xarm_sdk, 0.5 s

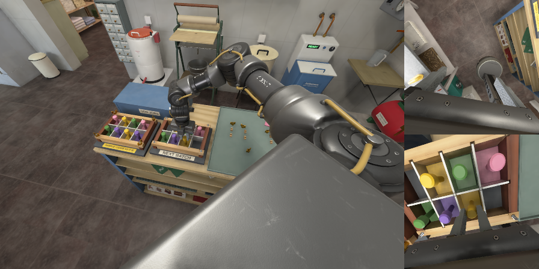R 549 -251 952, 0 0 -100, -76 -65 0, 24. L 414 481 1359, 0 0 -100, 0 -100 0, 110. Base. Head -36 53. Camera 110 -43 1605, 49 -36 -80, -59 -81 0
right.set_servo_cartesian([548.6, -250.9, 952.4, 180.0, 0.0, -49.1])
right.set_gripper_position(184)
left.set_servo_cartesian([414.0, 481.2, 1358.6, 180.0, 0.0, 0.0])
left.set_gripper_position(850)
base.move(0.0, 0.0, 0.0)
head.move(-36.1, 52.8)

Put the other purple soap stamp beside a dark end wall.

right.set_servo_cartesian([549.0, -250.9, 962.9, 180.0, 0.0, -49.1])
right.set_gripper_position(284)
left.set_servo_cartesian([414.2, 480.7, 1358.7, 180.0, 0.0, 0.0])
